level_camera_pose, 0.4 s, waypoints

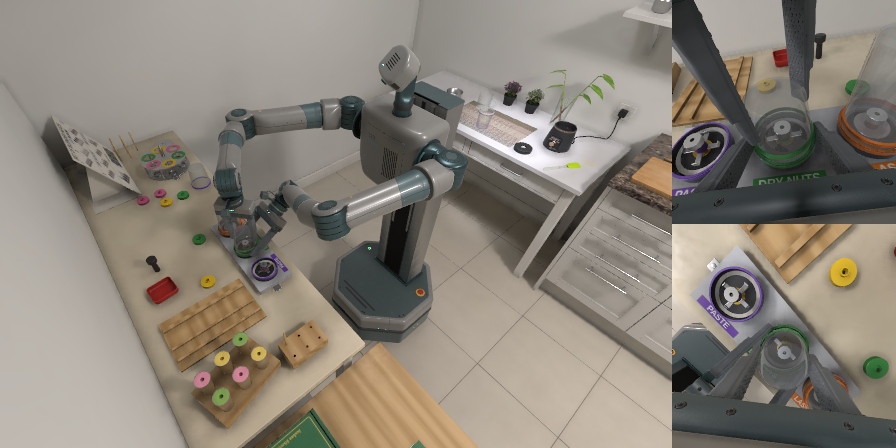R -332 951 843, 1 100 0, -98 1 18, 73. L -330 1007 847, -63 57 -52, -63 0 78, 92. Base. Camera 1048, 0 72 69, 100 0 0
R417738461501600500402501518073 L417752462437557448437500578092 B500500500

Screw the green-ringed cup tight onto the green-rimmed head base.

R417735461500600500402500518063 L417752462437557448437500578082
